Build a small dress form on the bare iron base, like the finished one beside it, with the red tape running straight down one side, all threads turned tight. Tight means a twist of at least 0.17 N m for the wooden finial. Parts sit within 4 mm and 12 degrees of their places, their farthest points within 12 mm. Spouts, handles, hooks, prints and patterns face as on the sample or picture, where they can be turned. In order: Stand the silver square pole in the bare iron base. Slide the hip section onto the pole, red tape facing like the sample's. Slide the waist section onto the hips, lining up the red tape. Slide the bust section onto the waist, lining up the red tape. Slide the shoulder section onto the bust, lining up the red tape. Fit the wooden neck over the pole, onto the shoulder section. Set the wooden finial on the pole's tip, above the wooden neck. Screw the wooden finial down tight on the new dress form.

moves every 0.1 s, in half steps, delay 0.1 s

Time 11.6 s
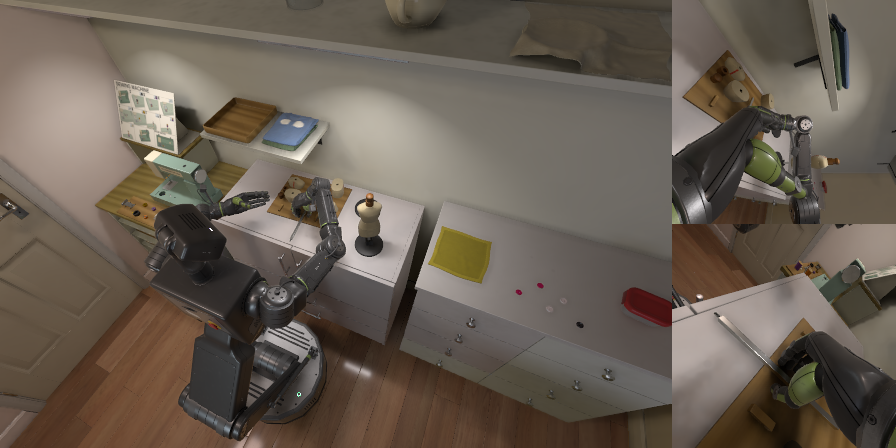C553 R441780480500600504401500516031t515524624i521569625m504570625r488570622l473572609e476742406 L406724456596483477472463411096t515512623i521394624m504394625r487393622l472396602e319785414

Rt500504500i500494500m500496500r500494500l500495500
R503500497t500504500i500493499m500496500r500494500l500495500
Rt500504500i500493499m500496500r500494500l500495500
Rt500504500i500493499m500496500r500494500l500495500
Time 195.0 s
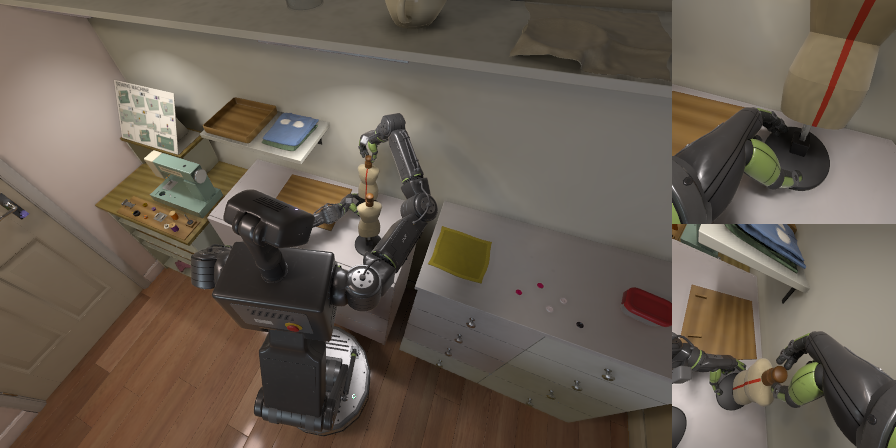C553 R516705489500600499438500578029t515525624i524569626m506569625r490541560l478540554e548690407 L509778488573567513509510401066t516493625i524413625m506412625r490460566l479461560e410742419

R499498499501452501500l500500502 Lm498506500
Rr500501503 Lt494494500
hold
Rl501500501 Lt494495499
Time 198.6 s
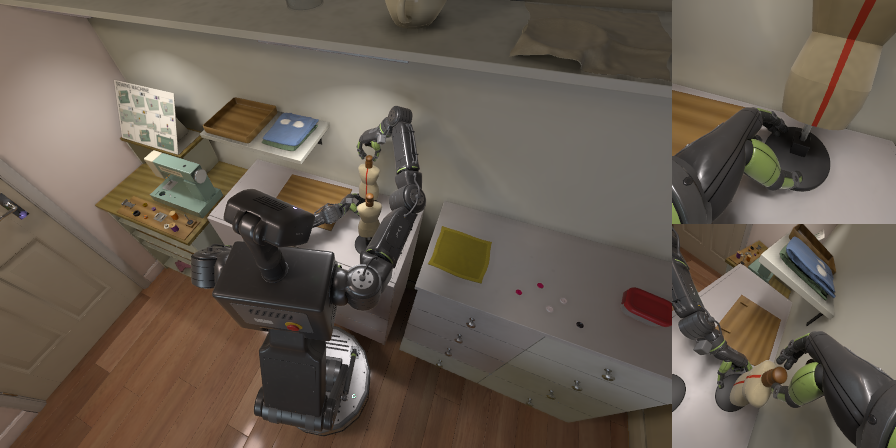C553 R517705489499600500414499551030t515525624i524569626m506569625r490540566l479539559e541686411 L510778488573567513509509401066t516494624i524413625m506413625r490460566l479461560e411742418

R499500501500532500500t500505500i500494500m500495500
R499500499500556497500t501501500i499500500m500501500
R500500497500580497500t502508498i499497499m500498499r500500499l500500499 Lm497507500
R498502496500596500500t502515496i499493498m500494498r500500497l501500498e540510469
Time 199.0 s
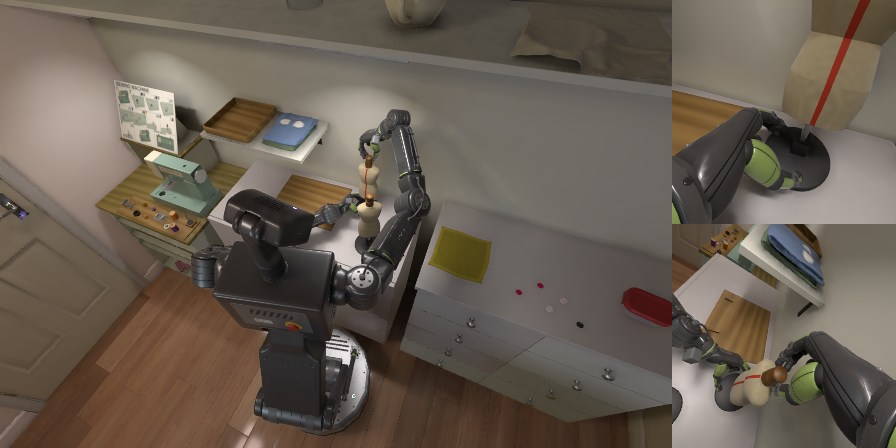C553 R517705490500600500428500569022t514527625i524564626m506565625r490540566l479539559e546689408 L510778488573567513509509401066t516494624i524413625m506413625r490460566l479461560e411742419

R497500497501602501500t502518494i499490497m499492497l501501497
R496500499500602500500r500500497 Lt493495500m498507500
R494498500500604500500t503518495i498489497m500492497r500500497l501500498
R494498500500604500500m500492497r500500497l500500498
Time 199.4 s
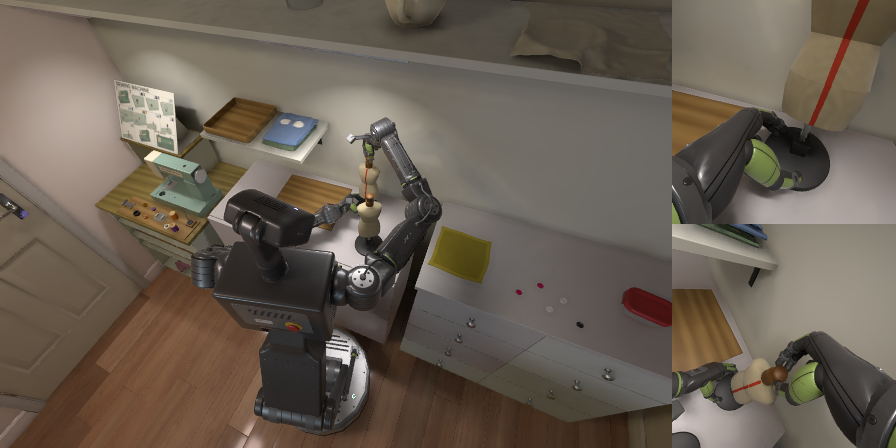C553 R517705489500600500492500600019t514530624i524564625m506564625r490540563l479540556e551690404 L510778488573567513509510401066t515494624i524413625m506412625r490460566l479461560e411742418

R497498500500604500500r500500497l500500498
R499498499500596500500e442476536
R497498497500560500500r500501497l500501498
R499496499499522499500
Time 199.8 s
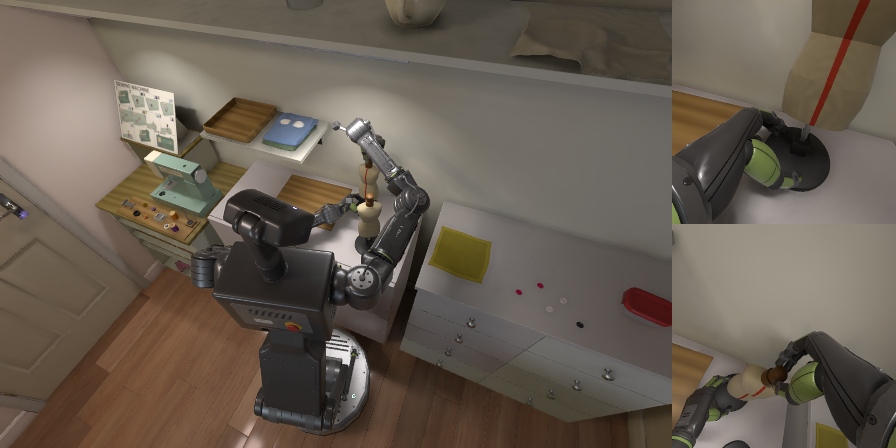C553 R517706489499600500562500578019t514530624i524564626m506564625r490540559l479540554e542686411 L510778488573567513509509401066t515494625i524413625m506413625r490460566l479461560e411742418

R500498497499504499500t503515495i498491497m500494498l500501498
R500498497t502512497i498492498m500495499r499501498
Rl500501499
Rm500495498r500501499l500501499
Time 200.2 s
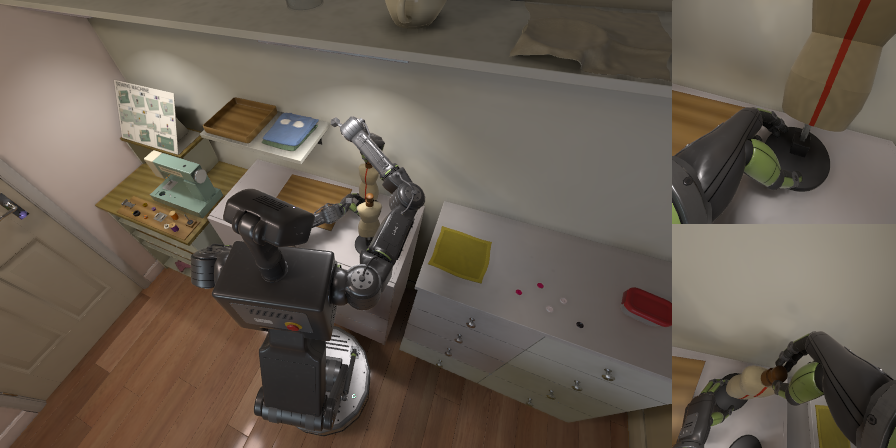C553 R517706489500600500570500572020t514529624i524564626m506564625r490541557l478541552e540685412 L510778488573567513509509401066t515494625i524413625m506413625r490460566l479461560e411742418

R497498500r500502499
Lt494495499m499506500
hold
hold
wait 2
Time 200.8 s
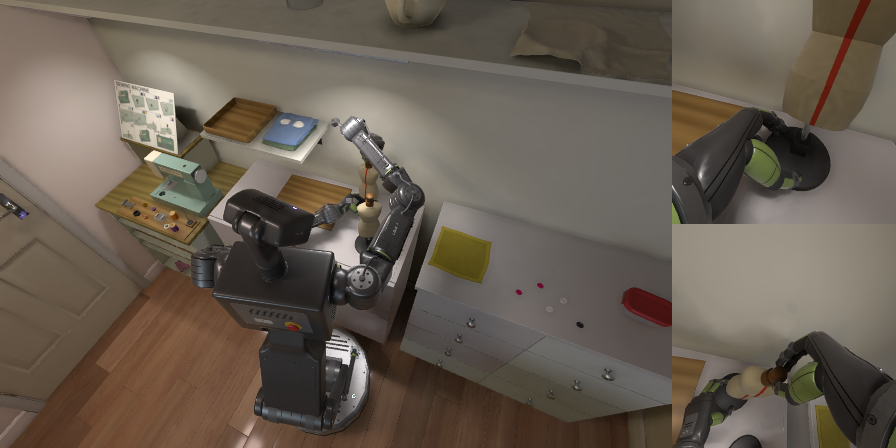C553 R517705489500600500570500572020t514529624i523564626m506563625r490543555l478542551e540685412 L510778488573567513509509401066t516494624i524413625m507412626r490460566l479461560e411742418

Lt493496500m497507500
hold
hold
Lm497507499
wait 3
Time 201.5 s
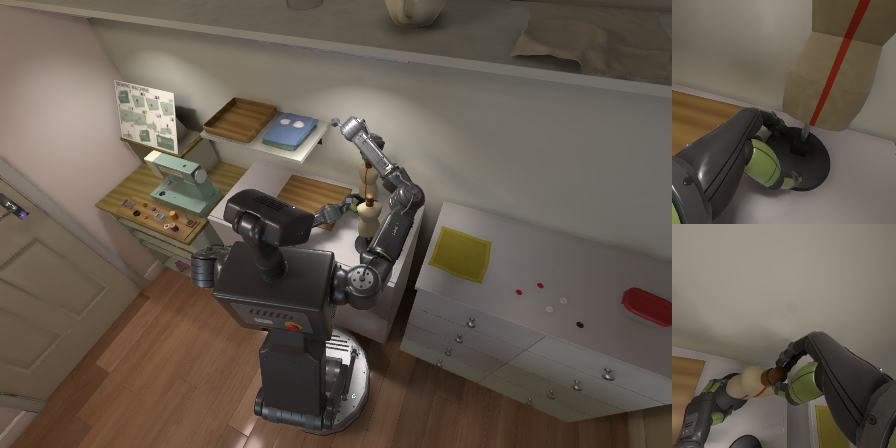C553 R517705489500600500570500572020t514529624i523564626m506563625r490543555l478542551e540685412 L510778488573567513509509401066t516494624i524413625m506413625r490460566l479461560e411742418

hold
hold
hold
hold
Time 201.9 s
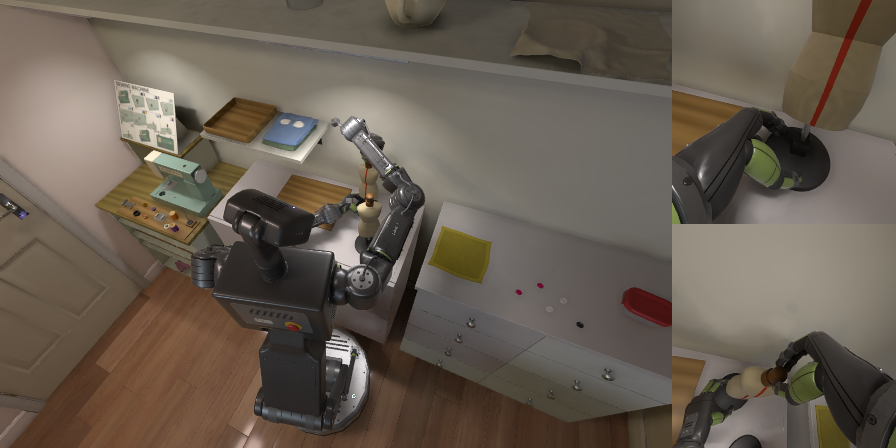C553 R517705489500600500570500572020t514529624i523564626m506563625r490543555l478542551e540685412 L510778488573567513509509401066t516494624i524413625m506413625r490460566l479461560e411742418

hold
Lm498506500
hold
hold
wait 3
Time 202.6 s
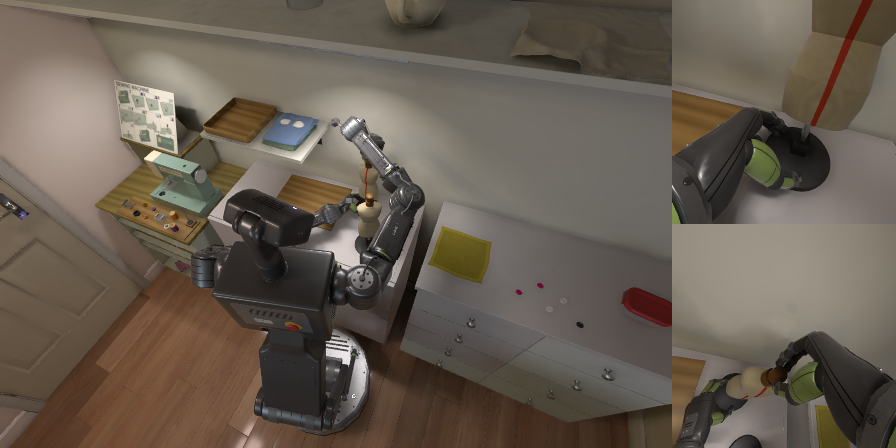C553 R517705489500600500570500572020t514529624i523564626m506563625r490543555l478542551e540685412 L510778488573567513509509401066t516494624i524413625m506413625r490460566l479461560e411742418

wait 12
Lm498505500
Rt501511497i499494498m500497499
R499498499500486500500t500504499i500498499m500499499
R499498499500468500500t500499500i500501500m500501500
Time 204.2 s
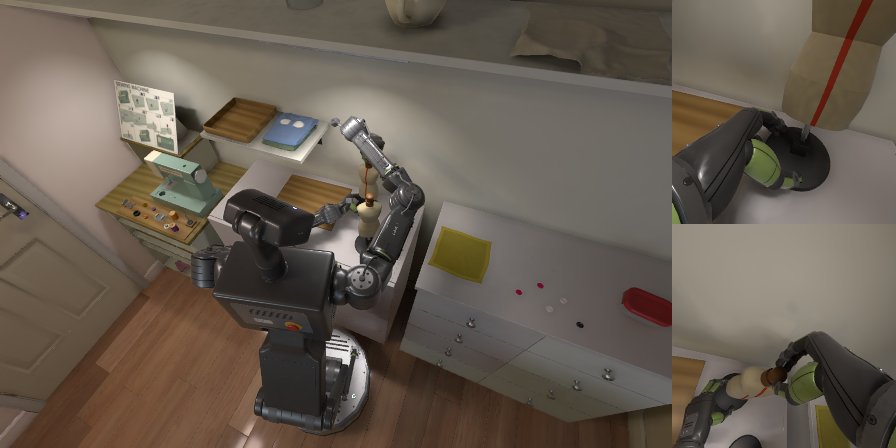C553 R517705489500600500570500572020t514529624i523564626m506563625r490543555l478542551e540685412 L510778488573567513509509401066t516494624i524413625m506413625r490460566l479461560e411742418

R500498500500436500500t500497500i500503500m500503500
R500500500499406501500t500495500i500504500m500504500
R500500500500392503500
R500500500500388503500t500498500i500503500r500499502l500499501
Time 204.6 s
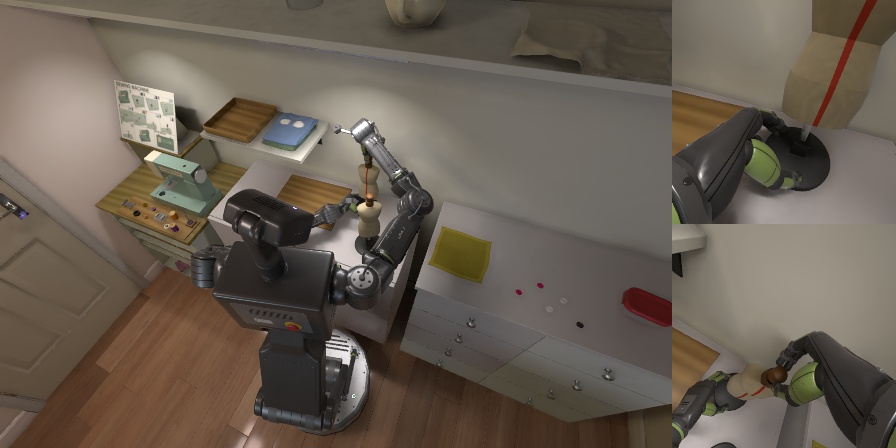C553 R517705489500600499532501595026t514526624i524567626m506567625r490543555l478542551e548688407 L510778488573567513509509401066t516494624i524413625m506413625r490460566l479461560e411742418

R500498500501390501500i500501500m500501500r500498504l500498504e511508491
R499498501501394501500t501501500r500497505l501497504
R499496501501404501500r500499506l501499505
R496496502501414501500
